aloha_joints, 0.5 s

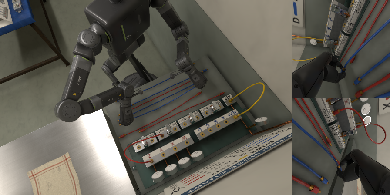R joints 75 66 -120 134 21 -102 95, 283 -380 63, -20 -49 -85, 92 -39 1, 2, tips 15 35 124, 16 59 126, 7 45 63, -10 43 56, -22 41 51. L joints 30 16 -49 103 -8 -86 13, 491 106 62, 22 48 -85, -91 42 0, 1, tips 15 -36 125, 15 -60 126, 7 -45 63, -10 -43 56, -22 -42 51. Torso joints 390. Base. Camera 595 -443 1076, -29 24 -93, 76 65 -7
[0.522, 0.279, -0.856, 1.799, -0.131, -1.504, 0.225, 0.01, 0.015, -0.036, 0.125, 0.015, -0.060, 0.126, 0.007, -0.045, 0.063, -0.010, -0.043, 0.056, -0.022, -0.042, 0.051, 1.307, 1.152, -2.088, 2.346, 0.369, -1.784, 1.649, 0.02, 0.015, 0.035, 0.124, 0.016, 0.059, 0.126, 0.007, 0.045, 0.063, -0.010, 0.043, 0.056, -0.022, 0.041, 0.051, 0.390, 0.000, 0.000, 0.000]

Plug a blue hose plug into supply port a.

[0.510, 0.297, -0.807, 1.820, -0.090, -1.461, 0.246, 0.00, 0.017, -0.053, 0.119, 0.019, -0.043, 0.120, 0.006, -0.045, 0.063, -0.010, -0.043, 0.056, -0.022, -0.042, 0.051, 1.313, 1.174, -2.066, 2.366, 0.357, -1.758, 1.682, 0.00, 0.017, 0.049, 0.119, 0.018, 0.044, 0.120, 0.007, 0.045, 0.062, -0.010, 0.043, 0.056, -0.021, 0.041, 0.052, 0.390, 0.000, 0.000, 0.000]
